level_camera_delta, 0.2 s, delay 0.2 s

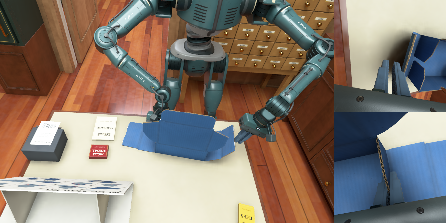R 23 791 553, -5 90 -44, -99 1 13, 2. L 352 712 515, -35 94 -5, -93 -34 14, 8. Base. Camera 809, 6 74 67, 100 -8 0

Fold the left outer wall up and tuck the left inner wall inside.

R498514503502499500498 L475560503502499509492 B500500500
